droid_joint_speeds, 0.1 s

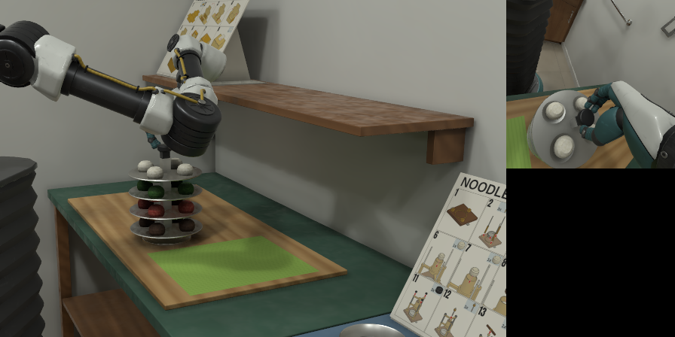R joints 19 63 112 103 -95 -49, 391 -343 252, -1 1 -100, 17 99 1, 31, tips 14 23 124, 24 69 126, 5 69 125, -10 42 56, -22 42 51. Torso joints 388. Base. Camera -1133 -776 540, 97 14 -22, 14 -99 1

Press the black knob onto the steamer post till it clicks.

[0.19, 0.08, 0.32, 0.19, -0.02, 0.43, 0.42, 0.005, -0.035, -0.001, 0.000, 0.047, -0.006, 0.005, 0.046, -0.001, 0.000, -0.005, 0.021, -0.002, -0.005, 0.015, 0.000, 0.000, 0.000, 0.00]
